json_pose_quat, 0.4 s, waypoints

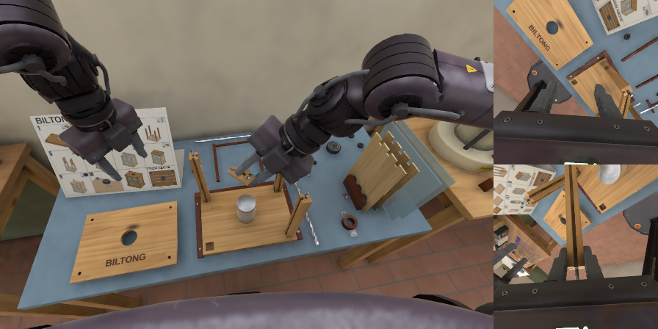R 370 -23 370, 0 62 -79, -53 -66 -52, 24. L 415 220 373, -1 0 -100, 82 -57 -1, 59. Base. Head -4 54. Camera 128 -5 743, 58 -4 -81, -7 -100 0
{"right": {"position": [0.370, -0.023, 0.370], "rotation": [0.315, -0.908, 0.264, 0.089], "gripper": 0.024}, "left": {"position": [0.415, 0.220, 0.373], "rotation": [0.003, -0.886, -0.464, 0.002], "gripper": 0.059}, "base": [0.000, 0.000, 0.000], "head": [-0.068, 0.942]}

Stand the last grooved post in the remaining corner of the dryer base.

{"right": {"position": [0.350, 0.046, 0.358], "rotation": [0.297, -0.823, 0.449, 0.183], "gripper": 0.000}}
